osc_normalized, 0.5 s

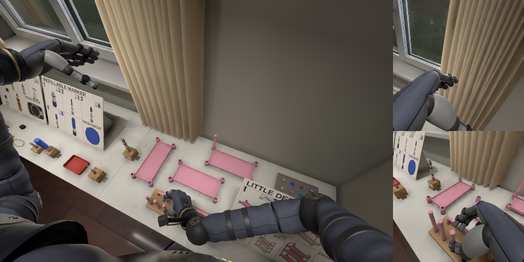R 276 159 124, -10 56 -82, 99 17 0, 24, tips 14 27 124, 24 66 125, 6 66 125, -10 40 66, -22 39 60. L 464 339 581, 39 -66 -64, -90 -42 -11, 96, tips 15 12 123, 21 -106 124, 4 -106 125, -13 -107 122, -28 -104 102. Base. Camera 122 13 846, 59 10 -80, 18 -98 0

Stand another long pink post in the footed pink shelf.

[-0.004, 0.026, -0.039, 0.000, 0.000, 0.000, 0.67, 0.005, 0.034, 0.000, 0.000, -0.028, 0.000, 0.000, -0.029, 0.000, 0.000, 0.000, 0.000, 0.000, 0.000, 0.000, 0.000, 0.000, 0.000, 0.000, 0.000, 0.000, -1.00, 0.000, 0.000, 0.000, 0.000, 0.000, 0.000, 0.000, 0.000, 0.000, 0.000, 0.000, 0.000, 0.000, 0.000, 0.000, 0.000, 0.000, 0.000]
